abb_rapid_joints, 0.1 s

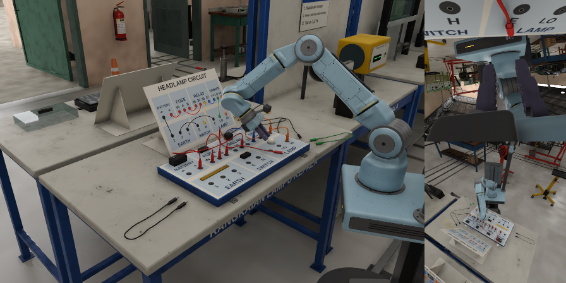R joints 25 47 30 92 -49 112 -21, 484 -48 75, -70 9 -71, -10 -99 -2, 23. Torso joints 515. Base. Camera 335 1231 666, 24 -87 -43, -96 -27 0
MoveAbsJ [25.4,47.1,29.7,91.8,-49.1,111.5,-21.0], vmax, fine, tool0;
g_MoveTo 22.6;
Set_torso [515.2];
Set_base [0.0,0.0,0.0];

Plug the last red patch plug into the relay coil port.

MoveAbsJ [24.9,51.0,29.3,91.2,-53.4,116.3,-24.4], vmax, fine, tool0;
Set_base [0.0,0.1,0.0];
